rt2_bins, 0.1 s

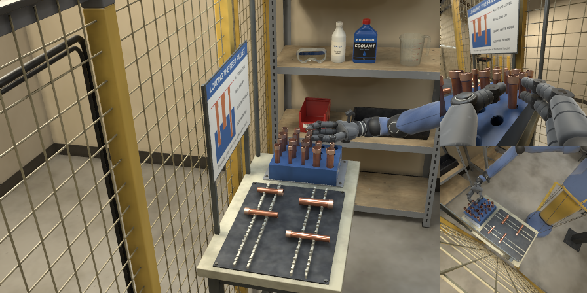R 859 -584 107, 66 75 6, 75 -66 -3, 28, tips 0 -26 177, 15 24 178, -15 24 178. Base. Camera 139 1022 976, 52 -72 -46, -83 -55 -7

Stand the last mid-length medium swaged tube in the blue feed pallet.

0 122 122 132 126 127 128 209 128 128 128 128 128 128 128 128 128 128 128 128
